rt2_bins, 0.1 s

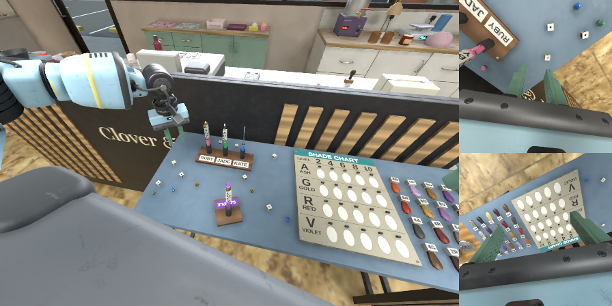R 399 -280 1180, 0 0 -100, 0 100 0, 110. L 482 372 979, 0 0 -100, -72 70 0, 31. Base. Head 22 47. Camera 146 30 1387, 63 26 -73, 38 -92 0

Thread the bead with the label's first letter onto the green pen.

0 128 128 128 128 128 128 0 124 134 114 128 128 137 184 128 128 128 128 128
